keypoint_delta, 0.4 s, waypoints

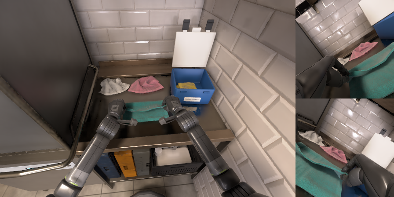R 95 562 486, -21 84 49, -15 -53 84, 0, tips 15 39 124, 22 51 126, 7 48 125, -12 47 121, -27 49 109. L -135 563 467, 8 84 53, 6 53 -85, 0, tips 14 -38 125, 22 -52 126, 7 -49 125, -12 -47 122, -27 -49 109. Base. Head -6 46. Camera 1476, 0 72 70, 100 0 0

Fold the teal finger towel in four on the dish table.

R505523458497493513498491512t505536481i497478489m498490495r500500500l500500500 L505522459499493513498491512t506461479i497524489m498509495r500500500l500500500 B500500500 E500500
